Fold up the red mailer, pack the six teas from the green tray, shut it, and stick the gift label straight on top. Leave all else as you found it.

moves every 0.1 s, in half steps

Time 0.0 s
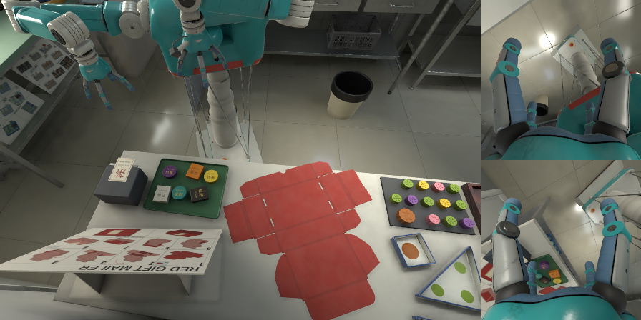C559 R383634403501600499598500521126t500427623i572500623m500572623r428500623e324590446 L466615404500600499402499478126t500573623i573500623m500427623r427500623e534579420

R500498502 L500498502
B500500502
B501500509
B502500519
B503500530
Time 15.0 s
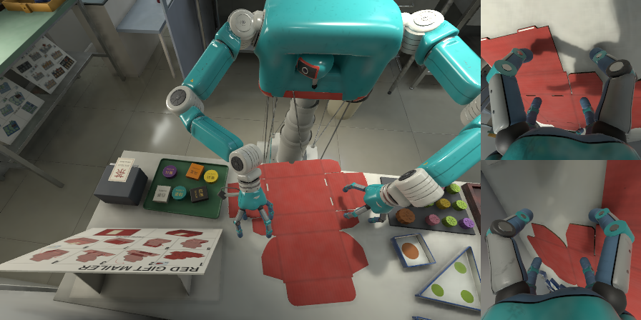C559 R504672299512579440581527551100t500443623i557500623m500557623r443500623e451633384 L586676313479596516558526422102t500559623i557500623m500443623r443500623e652611350

R488498554 L504500512
R488498550 L504500512
R490498546 L502500512t500499500
R492498536 L502500512
R494498524 Lt500498500
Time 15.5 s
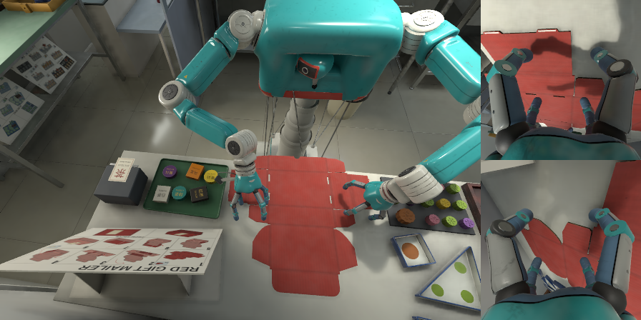C559 R501672310512579440581527552100t500443623i557500623m500557623r443500623e443634392 L587676316479596516558526422103t500559623i557500623m500443623r443500623e654610350

R498498512i502500499 Lt500497500
L500500504
Lt500497500
Lt500497500
R500494502t500504500i496500500m500496500r504500500 L500496504t500495500i496500500m500504500r504500500
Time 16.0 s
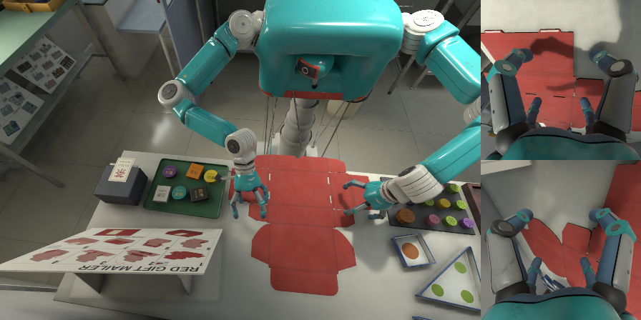C559 R501672311512579440581527552100t500443623i557500623m500557623r443500623e442634393 L587676316479596517558526423100t500557623i557500623m500443623r443500623e654610350

R500480504t500512500i487500500m500488500r512500500 L500478500500500502500t500488500i488500500m500512500r512500500
R504464512502500500500m500488500r512500500 L502454494498498504500t500489500i488500500m500512500r512500500
R512460540512500504500i487500500m500488500r512500500 L508424484490494510500t500491500i488500500m500512500r512500500
R520466568520500510500t500504500i489500500m500488500r512500500e496470490 L512410476484492514500i488500500m500512500r512500500
R526478594526498512500t500503500i495500500m500495500r505500500e500472488 L512420476484492516500t500497500i488500500m500512500r512500500
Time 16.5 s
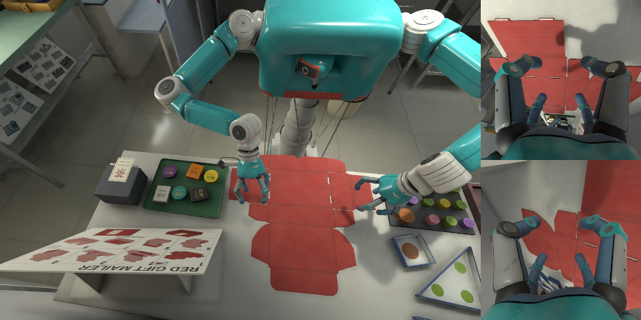C559 R504664322509585448580525554072t500456623i541500623m500541623r459500623e441629391 L588660311471595508559525423072t500544623i541500623m500459623r459500623e660604352

R528492608530498514500t500504500i495500500m500495500r505500500e504482488 L510444482488494512500t500496500i488500500m500512500r512500500
R530498614530500514500t500504500i497500500m500497500r503500500 L504470490494496508500t500490500i488500500m500512500r512500500
R536498614528500514500t500505500 Lt500488500i495500500m500505500r505500500
R548500606516500512500t500501500i499500500m500499500r501500500 L500498502t500488500i495500500m500505500r505500500
R564506592500500510500t500509498i487500497m500487497r513500497e546504460 Lt500497500i494500499m500506499r506500499
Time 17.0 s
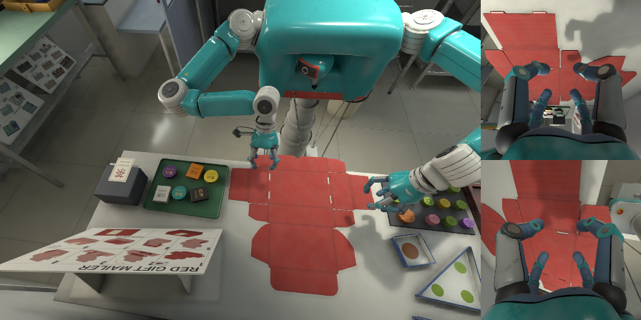C559 R515665351498594467577522559064t500461623i537500623m500538623r462500623e445627387 L589655309466594504560525424047t500531623i529500623m500471623r471500623e664601353

R582512580480500508500t500503500i499500500m500499500r501500500e568506448 Lt500488496i478500492m500523492r522500492
R590516566468500506500t500509498i488500498m500488497r512500497e590514442 Lt500498499i496500499m500504499r504500499
R578526552468500502500t500498500i505500501m500505501r495500501e590516452 Lt500485495i483500493m500517493r517500493
R556536536474500500500t500498500e572526472 Lt500501502i510500503m500490503r490500503
R528544520484500500500t500496501e540532494 Lt500502502i509500503m500491503r491500503
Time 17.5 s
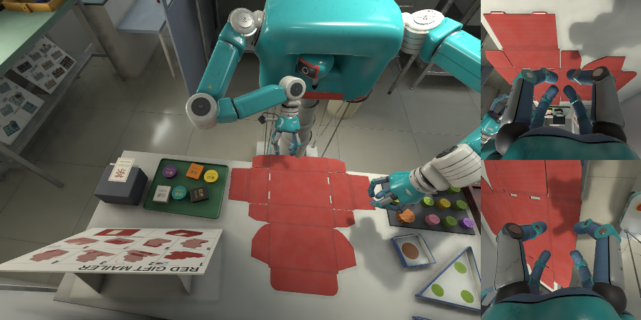C559 R534673364495583445576539552057t500464622i534500622m500534623r466500623e466631374 L589655309466594504560525424025t500522621i517500620m500483620r483500620e663601353

R510548508490500502500i504500501
R500540494492498502500
R498526484492498500500
R496510472492500500500
R496502468492500500500
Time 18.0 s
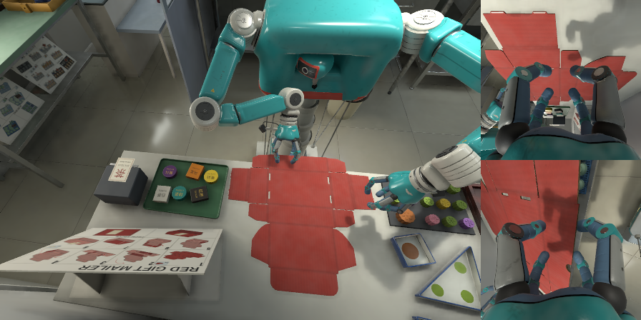C559 R533681360494579438576544549060t500463623i537500623m500536623r464500623e467636376 L589655309466594504560525424039t500527623i526500623m500474623r474500623e663601353

R498496472492500500500
R500496482
hold
R500496498
hold
hold
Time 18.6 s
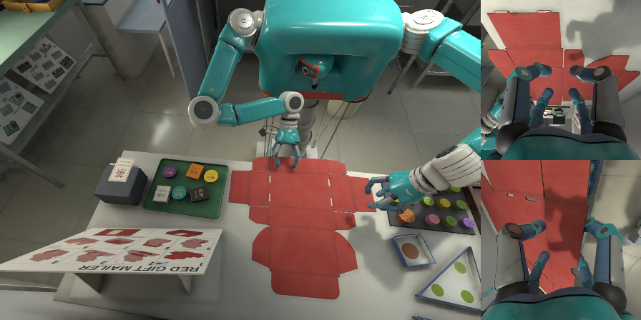C559 R533680356494577436575545548060t500463623i537500623m500536623r464500623e466634376 L589655309466594504560525424039t500527623i527500623m500474623r473500623e664601353

R500492502t500504500i496500500m500496500r504500500
R500488502t500505500i495500500m500495500
R500480502t500505500i495500500r505500500
R500476504t500505500i495500500m500495500r505500500
R500472504t500505500i495500500m500495500r504500500
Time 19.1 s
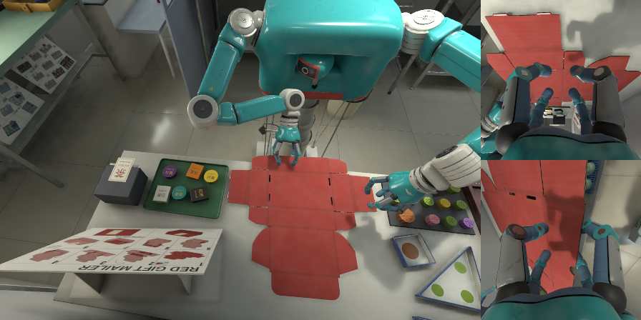C559 R533677356494577436575545548050t500469623i532500623m500532623r468500623e466633375 L589655309466594504560525424039t500527623i527500623m500474623r473500623e664601353

R500472504t500505500i495500500m500495500r504500500
R500474504t500505500i495500500m500495500r504500500e504486494
R500476506t500505500i495500500m500495500r504500500e504484492
R500476506t500505500i494500500m500495500r504500500
R500476506t500505500i494500500m500495500r504500500
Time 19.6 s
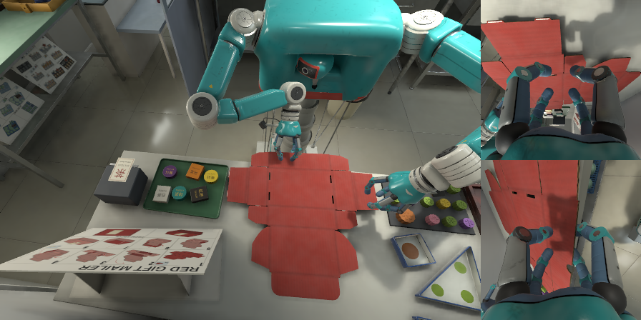C559 R533671357494577436576545548036t500476623i526500623m500526623r474500623e466630373 L589655309466594504560525424039t500527623i527500623m500474623r473500623e663601353

R500478506t500505500i494500500m500495500r504500500
R502478506t500505500i494500500m500495500r504500500
R502478508t500505500i494500499m500495500r504500500
R500478508t500505500i494500499m500495500r504500500
R500478506t500505500i494500500m500495500r504500500e506484494
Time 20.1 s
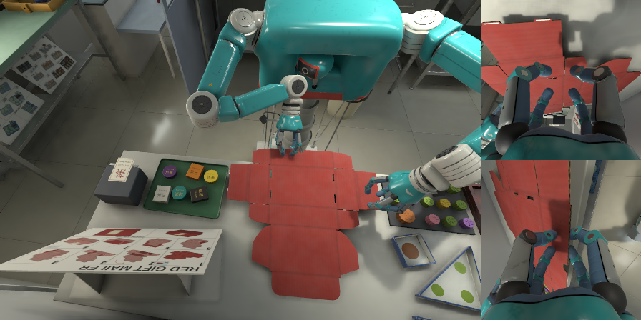C559 R533665359494577436576545548022t500484623i518500623m500519623r479500623e467628372 L589655309466594504560525424039t500527623i527500623m500474623r473500623e663601353

R500480506t500505500i495500500m500494500r505500500e508474492
R500484504t500505500i495500500m500494500r505500500e506472492
R500488504t500505500i498500499m500494499r505500500e504478494
Rt500499500i499500499m500496499r505500500e502486496
Rm500499499r505500500
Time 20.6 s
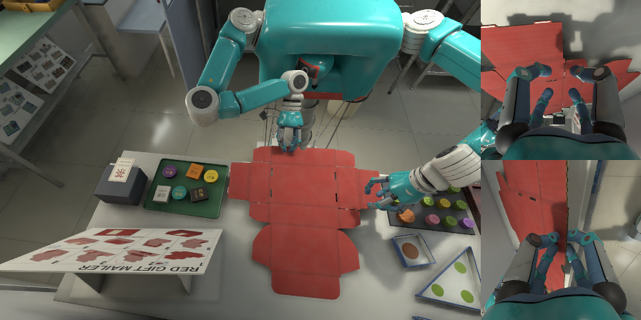C559 R533662359494577436576545548013t500488624i514500624m500514624r485500623e468622370 L589655309466594504560525424039t500527623i527500623m500474623r473500623e664601353

Rr505500500
Rt500508496i490500495m500489494r509500495
Rt500521488i473500483m500472482r525500483
Rt500529478i462500467m500461466r536500466
Rt500527478i462500463m500461462r537500463
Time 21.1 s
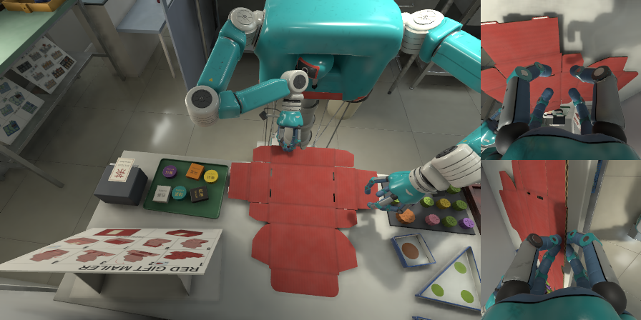C559 R533662359494577436576545547003t500493621i510500622m500510622r491500621e468621370 L589655309466594504560525424039t500527623i527500623m500474623r473500623e663601353

Ri464500465m500463464r534500466
Ri466500466m500465465r534500467
Ri466500467m500465466
hold
R500498504
hold
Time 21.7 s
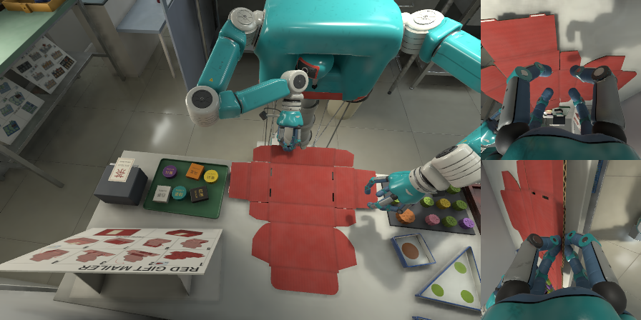C559 R533662360494576436576545547001t500494621i508500621m500508621r491500621e468622370 L589655309466594504560525424039t500527623i527500623m500474623r473500623e663601353

hold
hold
R502490504506500500500
R502480508508500500500
R504466514512502500500e508472492
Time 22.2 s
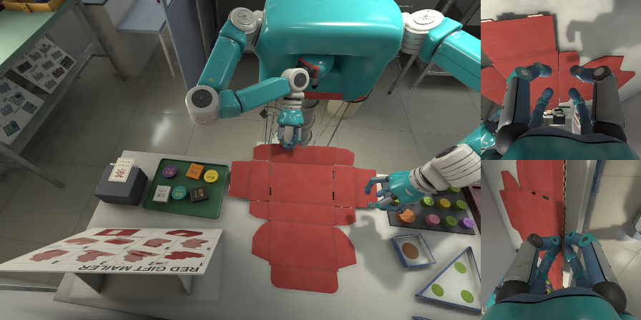C559 R534660360494578437576544548001t500494621i508500621m500508621r491500621e469621370 L589655309466594504560525424039t500527623i527500623m500474623r473500623e663601353

R506456518516502500500r534500468e514448488
R508448520518502498500e512424488 L490500500
R508446522516502498500e508412490 L476502496500502502500
R508444522516502498500e508408496 L450506488500502506500
R508444522518502498500e506412502 L428512480500502508500
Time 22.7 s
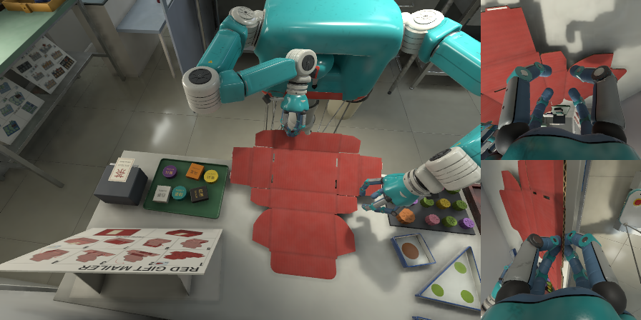C559 R536648366494585448577537552001t500494620i508500621m500508621r492500621e472601367 L583656308464593504558526423039t500527623i527500623m500474623r473500623e659603351

R508446522520502498500e500434506 L410518476500502510500
R508446522520502498500e502438510 L398518474500502512500
R508448522518502498500e498440512 L400520474500502510500
R508450520518502498500r533500469e496452512 L408518476500504510500
R504462516514502500500e498464510 L430510482498502508500
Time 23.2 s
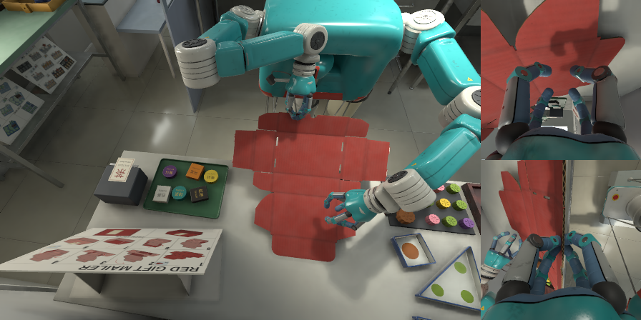C559 R538634372495592462579527556001t500494620i508500621m500508621r492500621e472584370 L558662301456589507553532422039t500527623i527500623m500474623r473500623e634610348

R504476510510502500500e500474508 L454506490498500506500
R504486506e498486504 L478500494
Re498494502
R500498502 L500498500500500500500
hold
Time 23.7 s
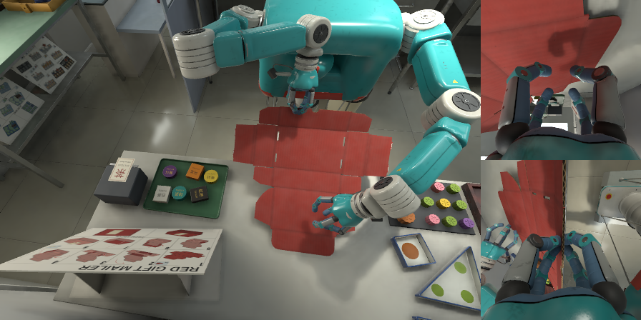C559 R539631373495594466579524556001t500494620i508500621m500508621r492500621e472579371 L551663299453588506552533422039t500527623i527500623m500474623r473500623e626611348

hold
L500508502
L500520500
Rm499465465r532499470 L500538496
L500548494
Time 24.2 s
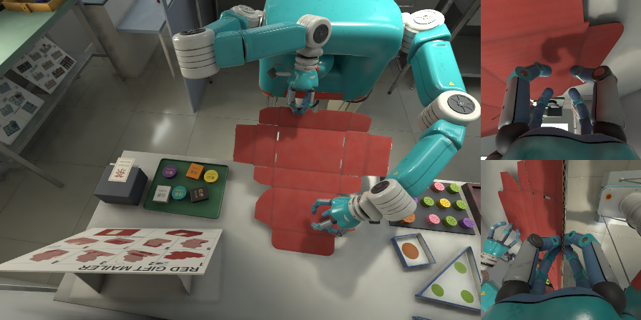C559 R539631373495594465579525556001t500494620i508500621m500508621r492500621e472579371 L551668298453588506552533422039t500527623i527500623m500474623r473500623e625614349

L500548496
R500498500 L500538498
R498502490 L500528500
R496508476 L500518502i504500502
R494514456504500500500m499466466 L500510502
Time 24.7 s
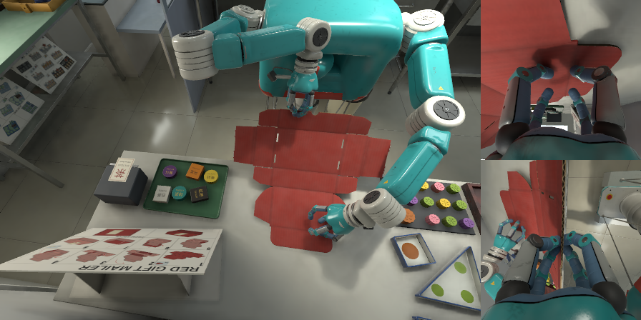C559 R538632370495594466579524556000t500494620i508500621m500508621r492500621e471581371 L551677298454588506552533422039t500526623i523500621m500474623r473500623e621619350

R492518438506500498500m499466466r532499471 Li506500503
R490518426508500498500m499466466r532499471 Li506500502
R490518418508500500500r533500467 Li503500501
R490510416508500500500
R490500420508500498500
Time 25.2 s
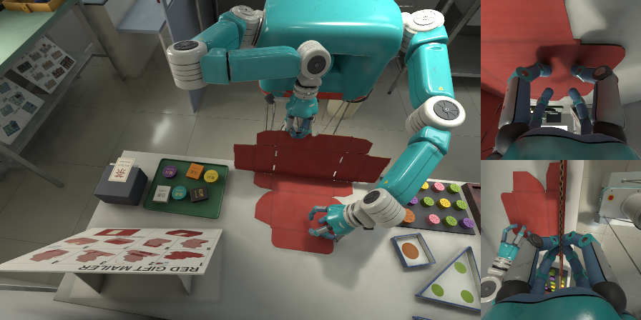C559 R535635352496596474579519558001t500494621i508500621m500508621r492500621e466587371 L551677297454588506553533421041t500528623i526500623m500474623r473500623e621619350

R492498422512500498500
R492502422516500498500
R492508422518500498500
R492514422522500496500 Lt500498500i503500500
R494518428524500496500
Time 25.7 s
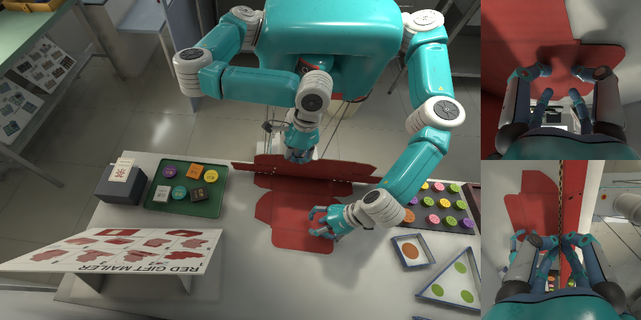C559 R533637332499600491579506560001t500493621i508500621m500508621r492500621e470592369 L551677297454588505553532421040t500528623i526500623m500474623r473500623e621619350

R496522432524500496500
R498518450518500498500 Lt500498501
R500512468510500498500 Li503500501
R502504484
R504502494498500500500
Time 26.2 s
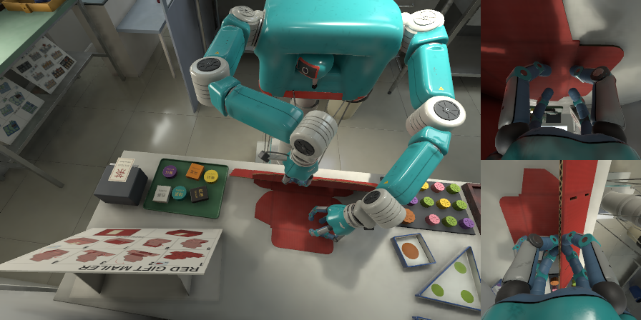C559 R531641320501600508579494560001t500493621i508500621m500508621r492500621e479595366 L552677297454589505553532421039t500526624i527500623m500474623r473500623e622618350

R504500500
hold
L498502506i502500501
Rt500526477 L502494506
R504498500 L510484504
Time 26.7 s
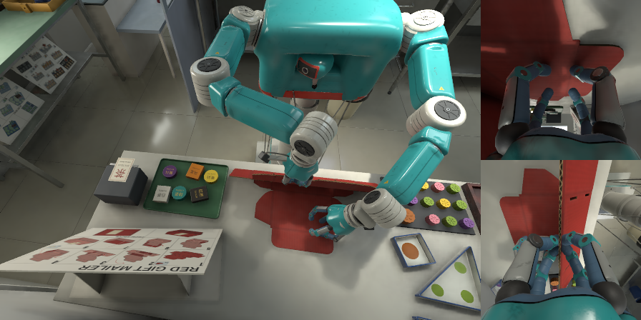C559 R531641320501600508579494560001t500493621i508500621m500508621r492500621e479595366 L552677297454589506553532421040t500527624i528500623m500474623r473500623e622618350

L530466500500500498500t500499499i500500501
L554450494500500494500i498500499
R502500502 L582446488500500488500t500501499i498500499
R500502500500500500500 L600450486498500484500
R500510500504500500500 L612450484498500484500
